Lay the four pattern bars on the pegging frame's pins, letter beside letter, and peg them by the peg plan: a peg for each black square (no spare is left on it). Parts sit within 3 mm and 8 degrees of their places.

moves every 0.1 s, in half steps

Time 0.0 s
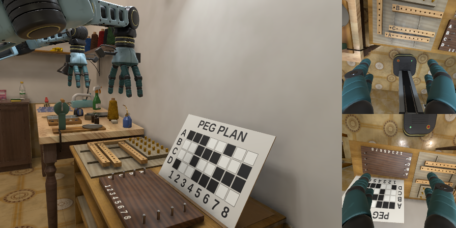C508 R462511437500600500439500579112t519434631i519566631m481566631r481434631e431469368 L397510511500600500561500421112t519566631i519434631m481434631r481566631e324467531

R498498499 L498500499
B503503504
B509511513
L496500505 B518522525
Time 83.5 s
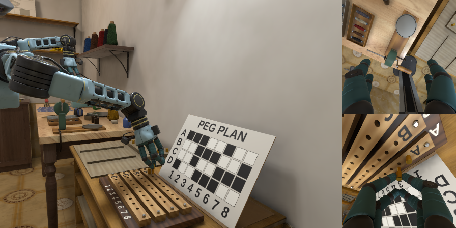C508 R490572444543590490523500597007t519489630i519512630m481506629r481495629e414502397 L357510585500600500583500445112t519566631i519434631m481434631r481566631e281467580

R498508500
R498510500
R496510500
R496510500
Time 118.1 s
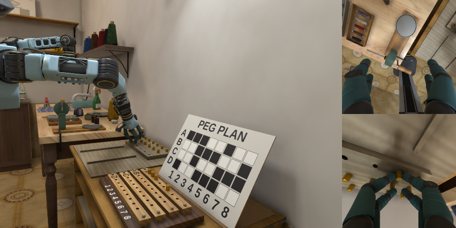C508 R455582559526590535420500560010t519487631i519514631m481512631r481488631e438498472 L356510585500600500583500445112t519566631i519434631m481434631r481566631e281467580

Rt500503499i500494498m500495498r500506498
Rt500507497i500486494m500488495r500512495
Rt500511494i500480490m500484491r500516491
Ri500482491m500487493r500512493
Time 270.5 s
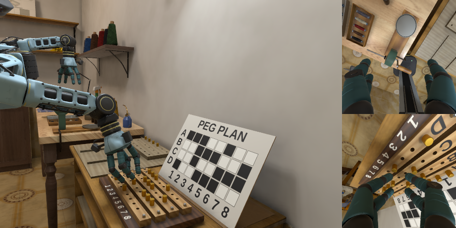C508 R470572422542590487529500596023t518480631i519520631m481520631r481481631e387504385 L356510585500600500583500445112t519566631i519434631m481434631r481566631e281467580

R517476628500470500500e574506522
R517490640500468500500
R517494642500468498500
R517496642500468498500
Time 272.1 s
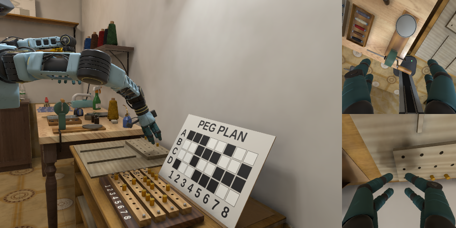C508 R483569516539590517458500591023t518480631i519520631m481520631r481480631e440493437 L357510585500600500583500445112t519566631i519434631m481434631r481566631e281467580

R519496642502468498500
R517502640502468500500
R517508632502470500500
R512520606502474500500
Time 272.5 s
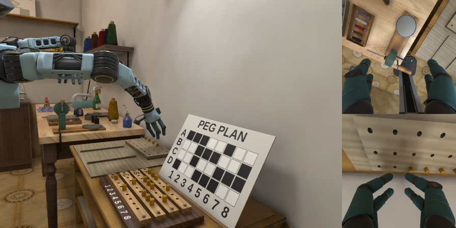C508 R487570539535590524443500582023t518480631i519520631m481520631r481480631e441493459 L357510585500600500583500445112t519566631i519434631m481434631r481566631e281467580

R508528574502480498500
R505530538502488498500
R502526516
R500518502
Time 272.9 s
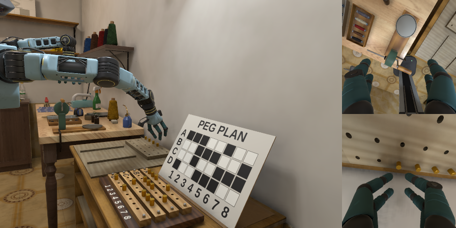C508 R488574549533590527436500577023t518480631i519520631m481520631r481480631e439497469 L356510585500600500583500445112t519566631i519434631m481434631r481566631e281467580

R500510498
hold
R498502498
hold
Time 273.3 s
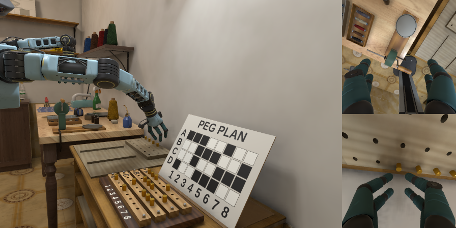C508 R488576549533590528436500577023t518480631i519520631m481520631r481480631e439498469 L356510585500600500583500445112t519566631i519434631m481434631r481566631e281467580

hold
hold
R498508498
R498520496
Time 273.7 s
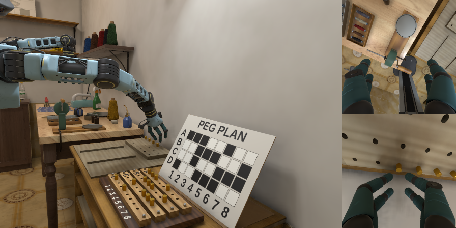C508 R488577549533590528436500577023t518480631i519520631m481520631r481480631e439498469 L356510585500600500583500445112t519566631i519434631m481434631r481566631e281467580

R498528496
R498528498
R498522498
R496516500
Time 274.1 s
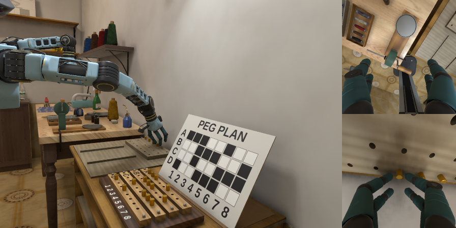C508 R488582549533590528436500577023t518480631i519520631m481520631r481480631e438500471 L357510585500600500583500445112t519566631i519434631m481434631r481566631e281467580

R496508498
hold
hold
R498498498t500505500i500496500m500494500r500505500
hold
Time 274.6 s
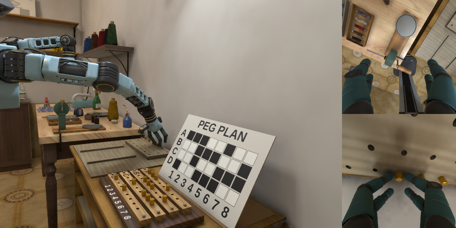C508 R488583549533590528436500577022t518481631i519519631m481519631r481481631e438501471 L357510585500600500583500445112t519566631i519434631m481434631r481566631e281467580

Rt500505500i500496500m500494500
Rt500505500i500496500m500494500r500505500
Rt500505500i500496500m500495500r500504500
Ri500496500r500504500
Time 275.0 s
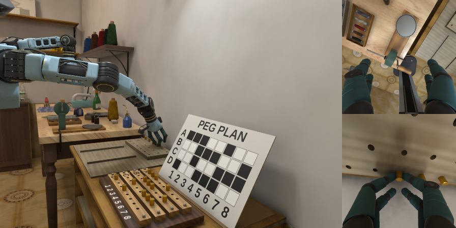C508 R488583549533590528436500577011t518488631i519515631m481512631r481487631e438501471 L357510585500600500583500445112t519566631i519434631m481434631r481566631e281467580

Rt500501500i500499500m500498499r500501500
Rt500505498i500492497m500492496r500507497
Rt500509495i500485493m500486493r500513494
Rt500510495i500484493m500486493r500514493
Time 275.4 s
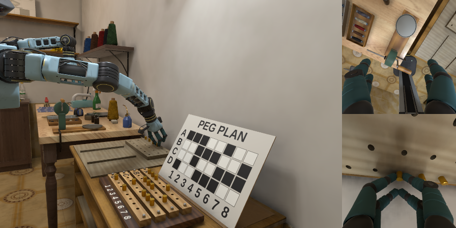C508 R488583549533590528436500577008t518489630i519513631m481505628r481493629e438501471 L357510585500600500583500445112t519566631i519434631m481434631r481566631e281467580

Rt500510495i500483492m500488494r500512494
Rt500510496i500483492m500488494r500512494
Ri500482492
hold
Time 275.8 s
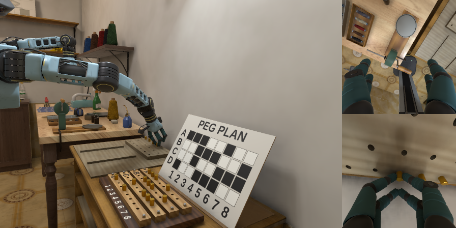C508 R488583549533590528436500577007t518489630i519513630m481504628r481493629e438501471 L357510585500600500583500445112t519566631i519434631m481434631r481566631e281467580

hold
R498486498
R498472498
R498452498
R496436494500502500500
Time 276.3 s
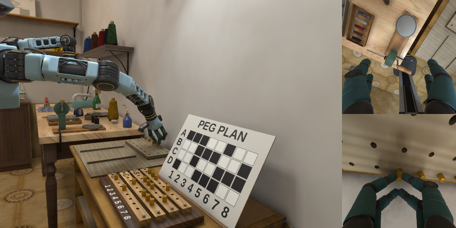C508 R488580549533590528436500577007t518489630i519513630m481504628r481493629e439499470 L357510585500600500583500445112t519566631i519434631m481434631r481566631e281467580

R493424470500510500500
R491420440500520500500e513452434 Le502502500
R486436404500526500500e512458408
R483458378500530500500
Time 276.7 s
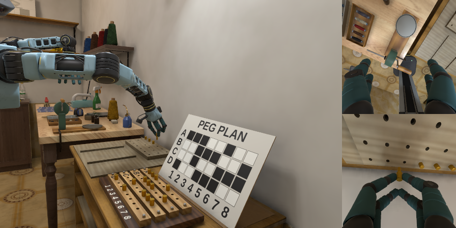C508 R487567541536590525442500582007t518489630i519513630m481504628r481493629e441492459 L357510585500600500583500445112t519566631i519434631m481434631r481566631e281467580

R481480362500532500500
R481494356500532502500
R479498354500532502500
R479500354498532502500
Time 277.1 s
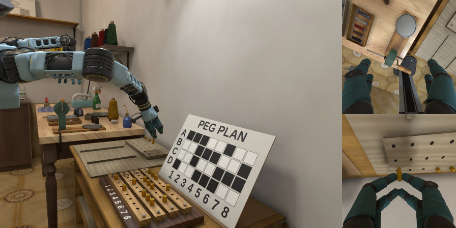C508 R485565518540590519458499591007t518489630i519513630m481504628r481493629e440492438 L357510585500600500583500445112t519566631i519434631m481434631r481566631e281467580

R479500354498532500500
R481500354498532500500
R481500354498532500500
R481500354498532502500e432538395
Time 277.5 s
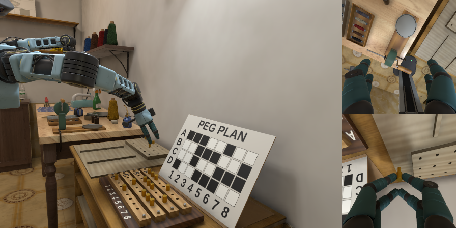C508 R482565494543590512475499597007t518489630i519513630m481504628r481493629e432497418 L357510585500600500583500445112t519566631i519434631m481434631r481566631e281467580

R481500354498532502500
R481500354500532502500
R481500354498534500500
R481500352498534500500
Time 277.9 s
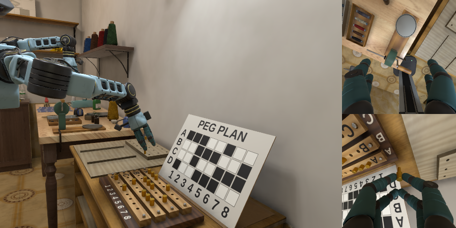C508 R480565470544590504492499600007t518489630i519513630m481504628r481493629e418503402 L357510585500600500583500445112t519566631i519434631m481434631r481566631e281467580

R481500354498534500500e405524434
R481500352498532500500
R481498354498532500500
R481498352498532500500
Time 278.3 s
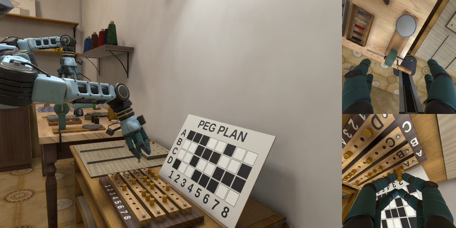C508 R477565446544590496511499599007t518489630i519513630m481504628r481493629e402507391 L357510585500600500583500445112t519566631i519434631m481434631r481566631e281467580

R481500354498532500500e409508466
R481502354498532500500
R483508362498530500500
R483516376498528500500
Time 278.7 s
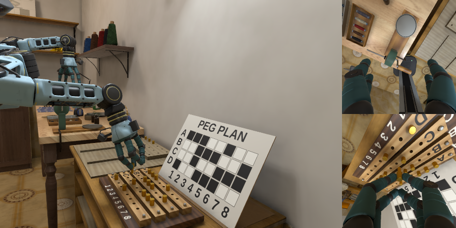C508 R474565422542590488528500596007t518489630i519513630m481504628r481493629e388507386 L356510585500600500583500445112t519566631i519434631m481434631r481566631e281467580

R488526412500522500500
R491532446500516500500
R496530476
R496522492
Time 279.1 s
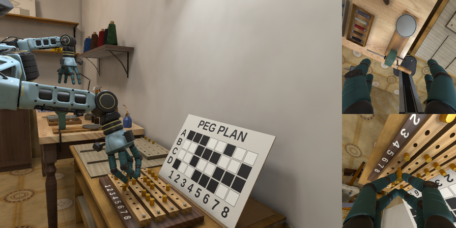C508 R473571410540590484538500593007t518489630i519513630m481504628r481493629e383508385 L357510585500600500583500445112t519566631i519434631m481434631r481566631e281467580

R498512498e504488498
R496506500e508480498
Re508480498
hold
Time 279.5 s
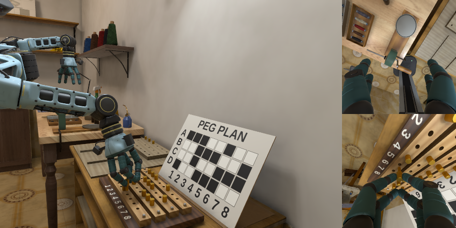C508 R473572410540590484538500592007t518489630i519513630m481504628r481493629e384505385 L357510585500600500583500445112t519566631i519434631m481434631r481566631e281467580

hold
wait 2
R498500500
R498504500
R500508500
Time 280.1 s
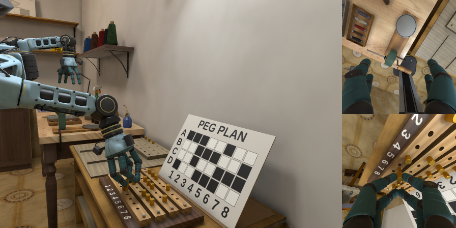C508 R473573410540590483538500592007t518489630i519513630m481504628r481493629e385505385 L357510585500600500583500445112t519566631i519434631m481434631r481566631e281467580

R500512500
R498512500
R498512500
R496512500
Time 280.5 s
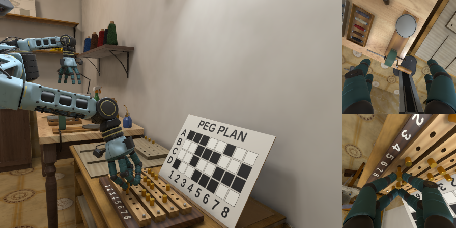C508 R473575410540590484538500592007t518489630i519513630m481504628r481493629e385506385 L357510585500600500583500445112t519566631i519434631m481434631r481566631e281467580

R498512500
R498514498
R498514498
R496514500
